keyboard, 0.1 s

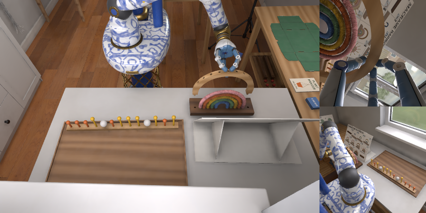R 250 616 625, -2 15 -99, -1 -99 -15, 20, tips 0 -25 147, 11 9 144, -12 8 144. Base. Camera 836, -4 81 59, 100 4 0

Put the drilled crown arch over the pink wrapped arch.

> d1 f4 s10 k1 x15
